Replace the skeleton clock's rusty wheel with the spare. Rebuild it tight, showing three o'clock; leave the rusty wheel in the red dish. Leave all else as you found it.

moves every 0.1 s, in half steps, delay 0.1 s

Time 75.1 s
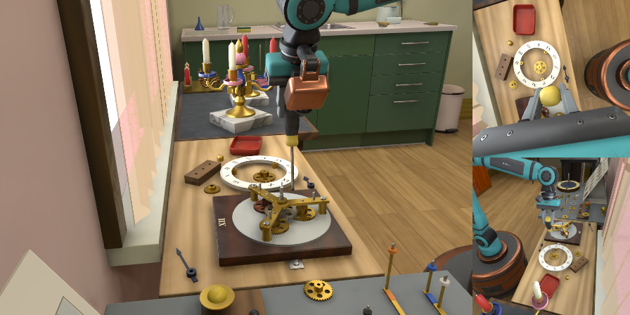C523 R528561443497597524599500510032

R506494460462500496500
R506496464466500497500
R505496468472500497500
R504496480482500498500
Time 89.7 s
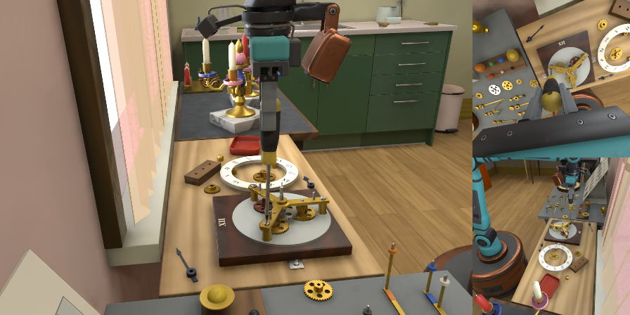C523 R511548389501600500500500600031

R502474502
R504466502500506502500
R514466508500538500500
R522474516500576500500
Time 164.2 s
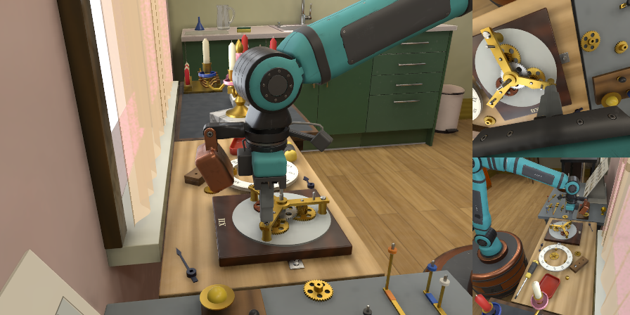C523 R511589389500600500482500402000

R502496502500632502500
R503498501500632500500
R501498502500632500500
R501498501500632500500
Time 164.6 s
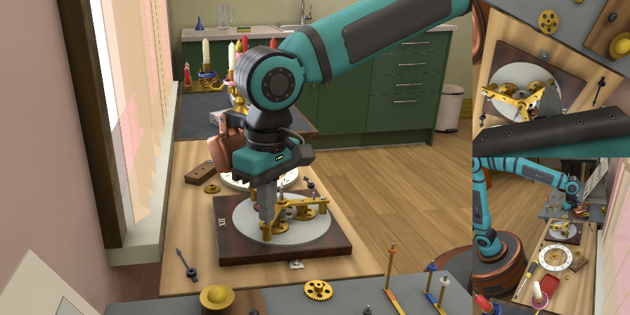C523 R511589389500600500416500446000

R502498501500632500500
R502498501500632500500
R502498500500632500500
R502498502500632500500
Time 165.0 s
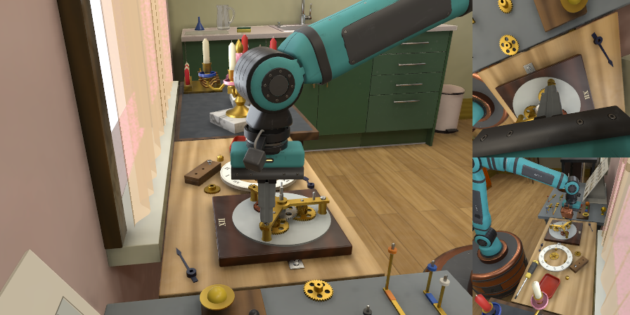C523 R511589389500600500403500525000

R502496501500632500500
R503498501499624498500
R503506500499586498500
R502512501500536500500
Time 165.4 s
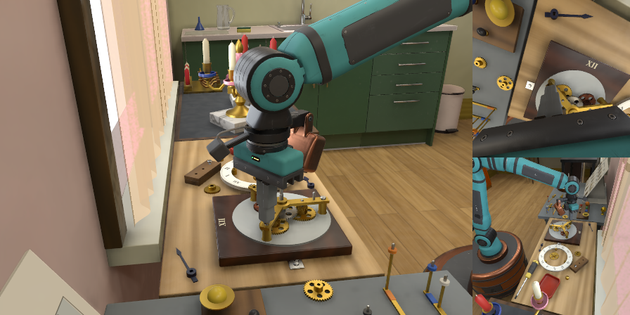C523 R511589389500600500446500584000

R502512501500466500500
R502508501500412500500
R502508501500378500500
R501508501500368500500
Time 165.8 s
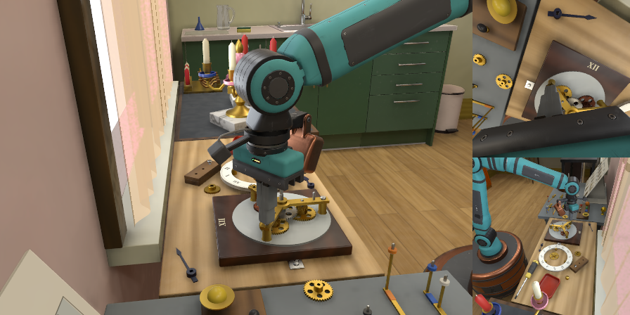C523 R511589389500600500419500558000

R501508502500366500500
R501508502500364500500
R500508502500364502500
R500508502500364502500
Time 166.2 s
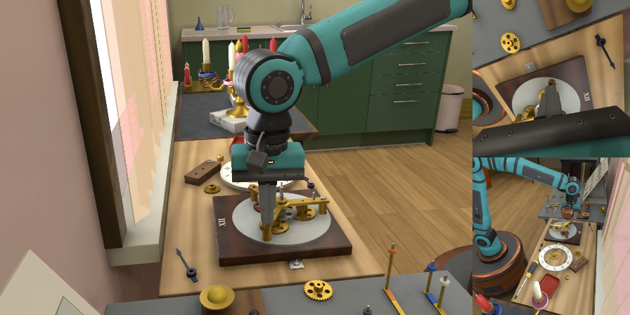C523 R511589389501600500402501480000

R500508500500366502500
R500508500499366502500
R498508499499366502500
R499508499499366501500
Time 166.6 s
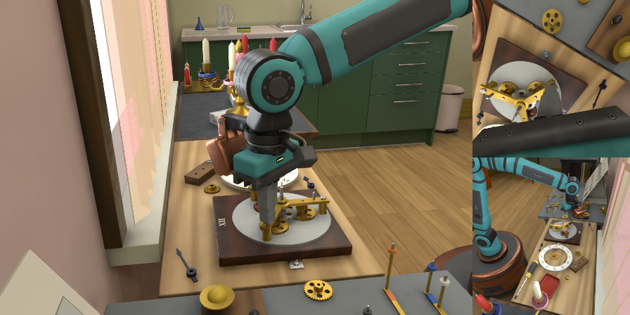C523 R511589389500600500448500415000

R499508498498366501500
R499508498498364501500
R500508498498364502500
R500508498498364502500
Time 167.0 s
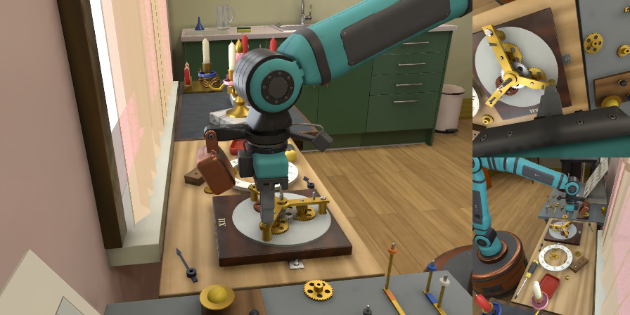C523 R511589390500600500527500404000

R501508498498366501500
R501508498500366500500
R500508497500366500500
R500508497500366500500
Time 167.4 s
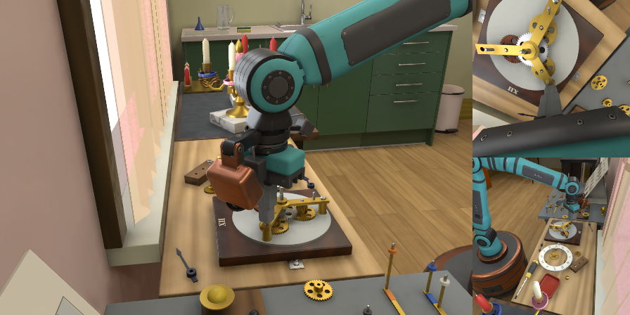C523 R511589390500600501589501454000

R501508497497364499500
R501508498498364499500
R502508498498366498500
R502508498498366500500
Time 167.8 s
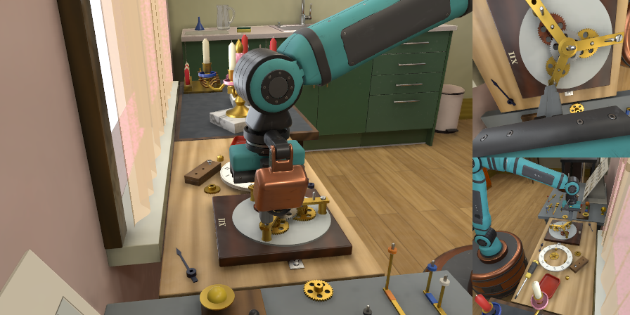C523 R511589389500600500597500525000

R503508499500366500500
R503508499500364500500
R504508498500366500500
R504508499499372498500
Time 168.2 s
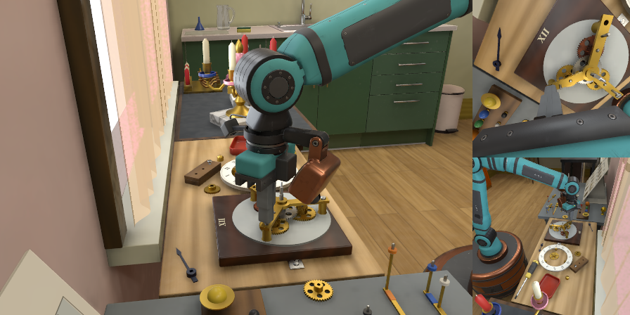C523 R511589389499600500538500592000

R504508498499412498500
R502508500500454500500
R502508500500486500500
hold
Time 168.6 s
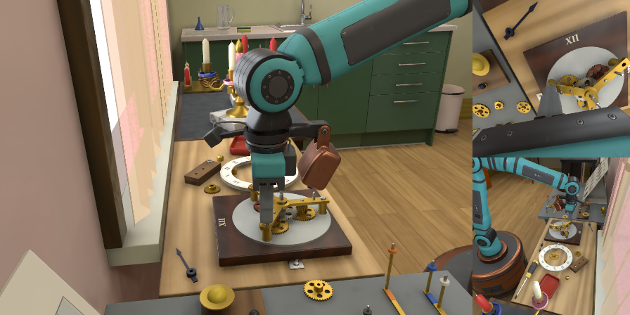C523 R511589389500600500501500600000

hold
R502500500
R502490500500506500500
R502490500500542500500
R504490502500584500500
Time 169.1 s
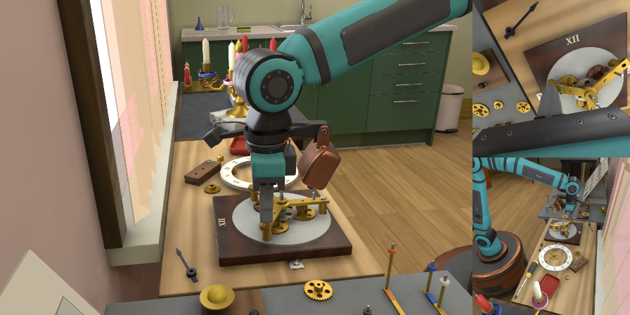C523 R511589389500600500501500600000

R504494502500612500500
R502496501500622500500
R501496502498624501500
R501496502498626501500
